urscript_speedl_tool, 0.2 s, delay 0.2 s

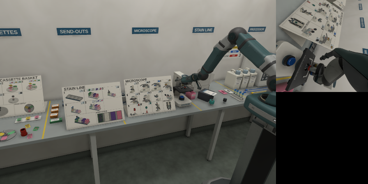R 423 581 1411, 21 62 76, -96 0 27, 78, tips 15 19 123, 26 94 128, 4 130 119. Base. Camera 796, 1 43 90, 100 -3 0

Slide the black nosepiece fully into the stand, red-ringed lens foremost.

speedl(in_tool([0.006, 0.004, -0.003, -0.02, -0.03, -0.02]), a=5)
rq_move(53)
set_thumb([0.000, 0.000, 0.000])
set_index([0.000, -0.006, -0.002])
set_middle([0.000, 0.000, 0.000])
set_base([0.000, 0.000, 0.00])
